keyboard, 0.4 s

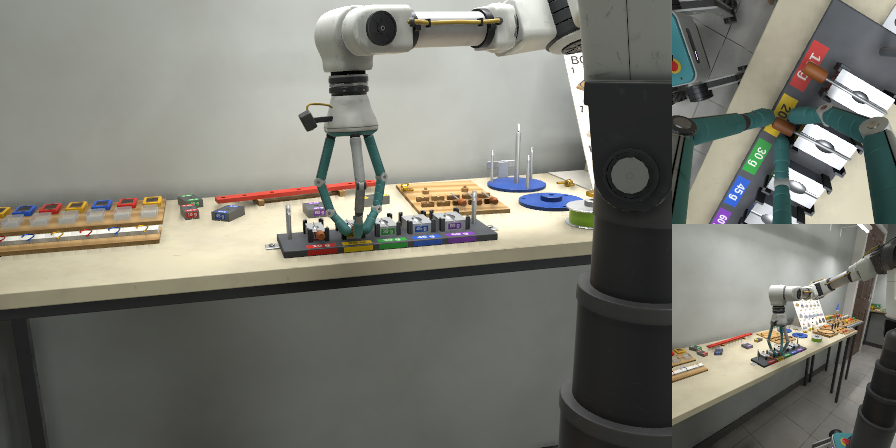R 21 306 1072, 2 100 -9, -16 9 98, 19, tips 0 -17 200, 13 4 200, -17 7 201. Base. Camera 342, -1 27 96, 100 3 0

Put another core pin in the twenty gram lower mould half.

> d1 r12 s1 i4 q1 j1 z3 index 0 1 0 middle 1 0 1
